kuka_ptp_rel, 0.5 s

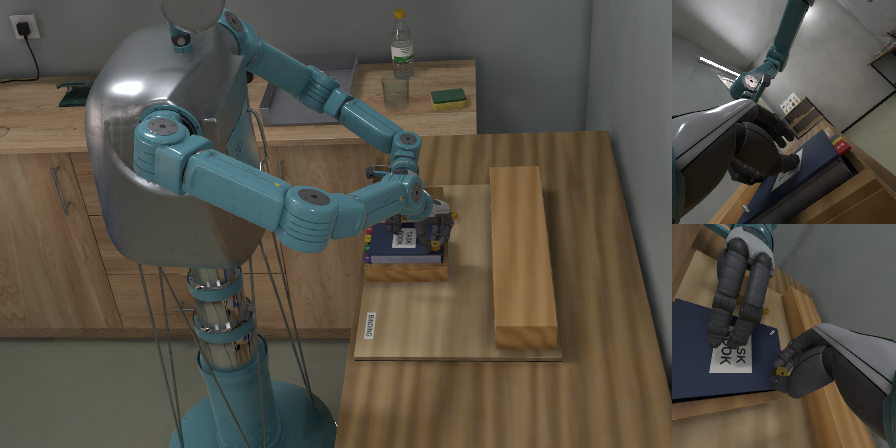R joints 79 27 -102 87 66 -35 18, 504 -37 931, 0 0 -100, 60 80 0, 12, tips 15 33 124, 23 58 125, 6 62 125. L joints 41 30 -62 75 140 -50 -102, 422 7 941, 0 -71 -71, 0 71 -71, 20, tips 15 -30 124, 24 -65 126, 6 -65 125. Torso joints 401. Base. Camera 599 -1634 2138, -15 80 -58, 99 11 -10

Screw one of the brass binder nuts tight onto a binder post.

R: PTP_REL {A1 -5.44, A2 -5.20, A3 12.23, A4 -18.42, A5 36.18, A6 -15.86, A7 -67.59}
R: GRIP(18.2)
R: SET_thumb({thumb_x -4.3, thumb_y -18.5, thumb_z 5.4})
R: SET_index({index_x 1.6, index_y 8.1, index_z 2.0})
R: SET_middle({middle_x 0.6, middle_y 9.7, middle_z 3.9})
L: PTP_REL {A1 0.01, A2 0.12, A3 -0.02, A4 0.27, A5 -0.03, A6 0.13, A7 0.12}
L: GRIP(36.2)
